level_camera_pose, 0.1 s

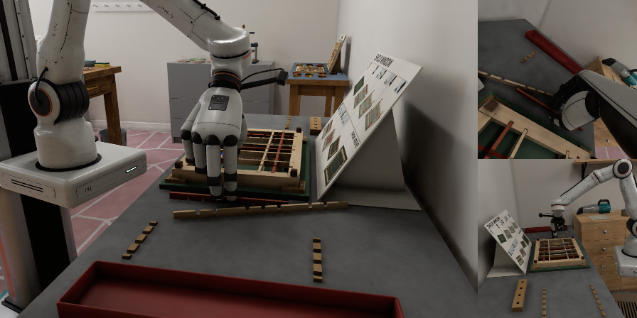R -22 296 648, 0 100 -3, -18 -3 -98, 12, tips 21 49 176, 33 83 178, 10 82 177, -14 59 80, -31 59 72. Camera 314, 0 34 94, 100 0 0
R494574412500600497482497402012t500500500i500500500m500500500r500500500l500500500

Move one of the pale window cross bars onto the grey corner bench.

R495567413500600497482497402011i500499500m500500501r500498510l501497508
